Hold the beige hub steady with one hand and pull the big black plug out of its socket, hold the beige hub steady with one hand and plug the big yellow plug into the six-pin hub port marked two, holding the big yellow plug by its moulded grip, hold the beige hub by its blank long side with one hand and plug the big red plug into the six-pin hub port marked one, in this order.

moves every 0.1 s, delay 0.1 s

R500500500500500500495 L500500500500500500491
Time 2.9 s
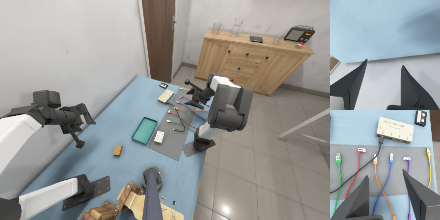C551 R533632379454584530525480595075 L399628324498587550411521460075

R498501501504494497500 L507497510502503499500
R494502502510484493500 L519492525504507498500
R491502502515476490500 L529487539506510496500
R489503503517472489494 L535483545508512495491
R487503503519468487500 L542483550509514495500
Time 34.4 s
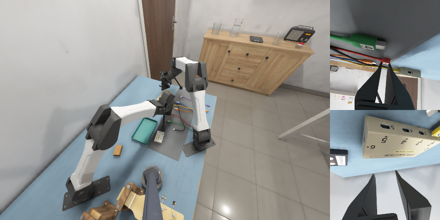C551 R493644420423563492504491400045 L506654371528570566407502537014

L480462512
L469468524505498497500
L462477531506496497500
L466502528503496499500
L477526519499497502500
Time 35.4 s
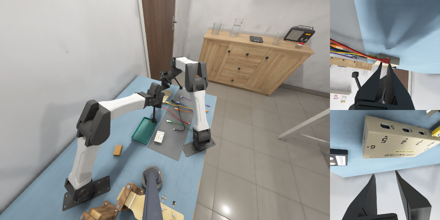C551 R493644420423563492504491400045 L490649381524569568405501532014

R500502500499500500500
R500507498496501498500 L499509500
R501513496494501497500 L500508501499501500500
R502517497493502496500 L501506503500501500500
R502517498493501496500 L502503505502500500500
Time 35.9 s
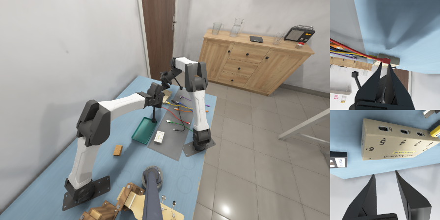C551 R493645419423564490503488401045 L490649381524569568405501532014

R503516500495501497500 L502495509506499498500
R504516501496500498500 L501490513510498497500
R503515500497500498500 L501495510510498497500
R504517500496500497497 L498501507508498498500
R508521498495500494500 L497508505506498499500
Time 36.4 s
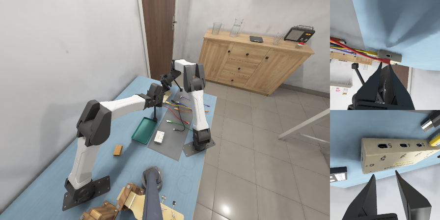C551 R494650419425565486501481402045 L491649385525562574405502531014

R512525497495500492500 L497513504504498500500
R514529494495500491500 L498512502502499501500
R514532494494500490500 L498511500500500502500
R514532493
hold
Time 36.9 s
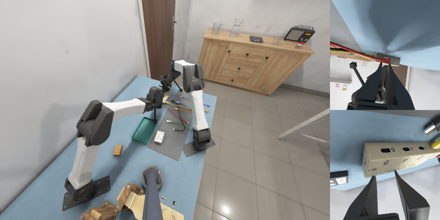C551 R495652419427566485502480402042 L491652386524559577404502529014

hold
L493518489485504508500
L489522482474507512500
L495516490
L499509504494502502500
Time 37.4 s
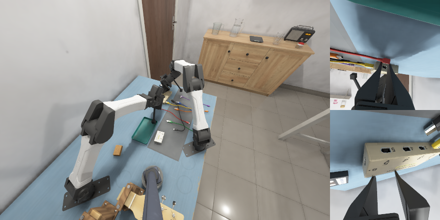C551 R495652419427566485501479402042 L489655382522573564406499534014

L500512506500500500500
L499513505
hold
L497513501498500501510
L496514500498500502506
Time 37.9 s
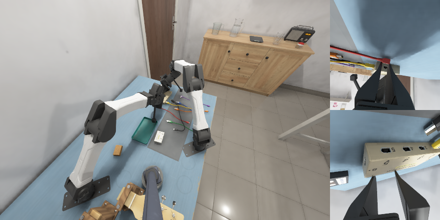C551 R495652419427566485501479402042 L490656384523573564406500534018

hold
hold
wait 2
L497510500499500501480
hold
hold
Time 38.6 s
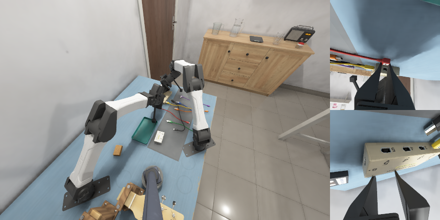C551 R495652419427566485501479402042 L490656384523574564406500534014

hold
hold
L496510500
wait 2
L498505498497497502500
L499500496496495503500
L500495499497494503500
L504493502499495502500
L505495505500498500500
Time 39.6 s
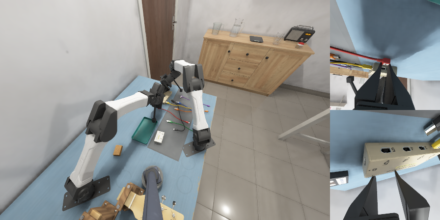C551 R495652419427566485501479402042 L489655383518576562405498530014

L504500507501501499500
L503504508
L504505508
L502504507
hold
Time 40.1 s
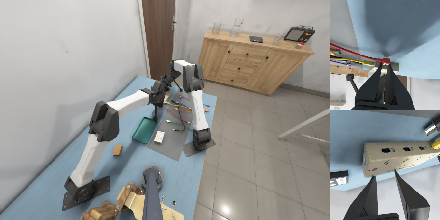C551 R495652419426566485501479402042 L491654386518575563404499529014

hold
L499504502
R516534493494500490500
R520544490493500486500 L498504505499501500500
R526555487492499482500 L498505508
R532566485491498479500 L497505511499501499500
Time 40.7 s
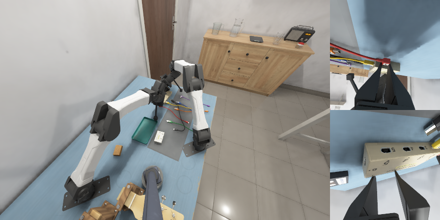C551 R495652419427566485501479402042 L491654387519575563404499529014

R537575482490498475500 L497503513500500499500
R537577479489497475500 L499499514502500498500
R538577478488497475500 L502496513504500497500
R536577477 L503498511
R537577476487497476500 L504500511504500497500
R537577475486497476500 L505501512
R534576472 L507499513505500496500
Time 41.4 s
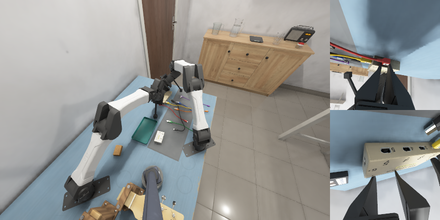C551 R495653419427566485501479402042 L491653390520575564404501529014

R535576472485497476500 L516487512508501494500
R536576471 L524475512510503492500
L522474514511507491500
R536576472 L520475515511511491500
R536576472485497475500 L519473516512513491500
L518470516512513492500
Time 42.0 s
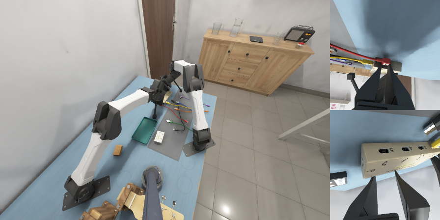C551 R494653418426566484502478402042 L492654390525574562407501537014

L512467519512510492500
L508467521512508492500
L507467521
L508467521
hold
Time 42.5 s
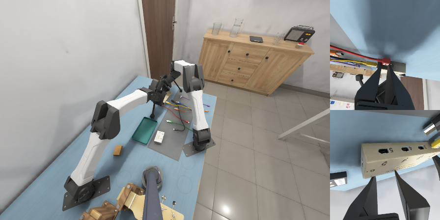C551 R494653418426566484501478402042 L493654389534574558412502548014

hold
L504477509507498495500
L500486497502493497500
L495486489501482500500
L494483486503475502500
L499490490501483502500
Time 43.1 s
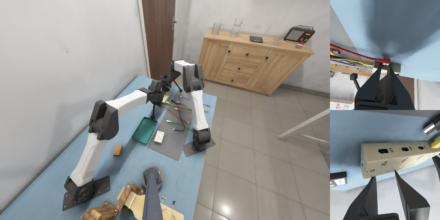C551 R494653418426566484501478402042 L491654387524575562406502535014

L503502497499497501500
L502504505
L505503508
L502505507
hold
